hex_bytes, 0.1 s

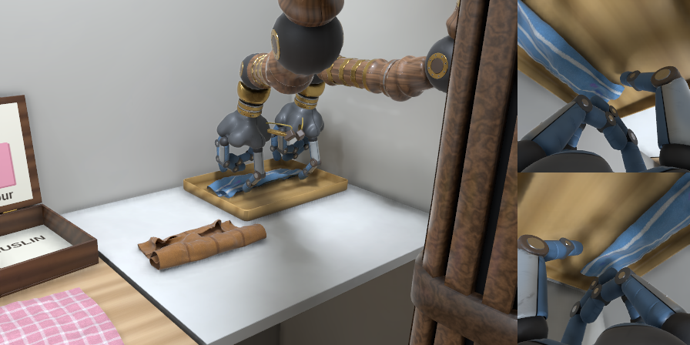R 96 464 1439, -18 96 21, -62 -28 73, 82, tips 0 -58 177, -25 0 112, 0 44 179, 16 0 148. L -46 460 1318, -17 96 21, 63 28 -73, 75, tips 0 50 179, -25 0 113, 0 -45 179, 16 0 148. Camera 516, 1 32 95, 100 -3 0

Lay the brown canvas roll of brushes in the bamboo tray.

8317EC7588008008009248008008008008008008008008008008008007C98127508008008009DC800800800800800800800800800800800800
